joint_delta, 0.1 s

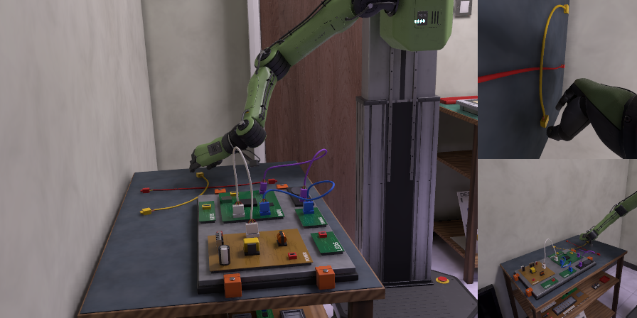R joints -25 55 74 -82 57, 125 -689 816, -76 -32 -57, 39 -92 0, 23, tips 15 21 125, 15 74 125, 6 44 74, -10 40 66. Torso joints 757. Base. Camera 1671 -613 1271, -96 3 -27, 4 100 -5

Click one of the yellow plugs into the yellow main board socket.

R487497492530512499t500500500i500499500m500500500r500500499
